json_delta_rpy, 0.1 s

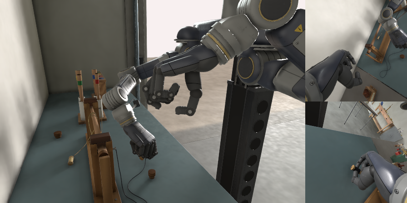R 399 67 24, 7 3 -100, -67 74 -2, 1, tips 18 34 106, 18 57 108, 6 44 66, -10 41 58, -21 40 53. L 431 320 300, 23 5 -97, -79 59 -16, 15, tips 17 -26 106, 17 -68 108, 6 -43 74, -10 -40 66, -22 -39 60. Base. Camera 584 644 449, -34 -88 -33, -93 36 0

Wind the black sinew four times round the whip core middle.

{"right": {"position": {"x": 0.1, "y": -0.4, "z": 4.5}, "rotation": {"roll": 0.7, "pitch": 0.4, "yaw": -4.2}, "grip": 0.00, "ring": {"ring_x": 0.0, "ring_y": 0.4, "ring_z": -0.9}, "little": {"little_x": -0.3, "little_y": 0.6, "little_z": -1.1}}}
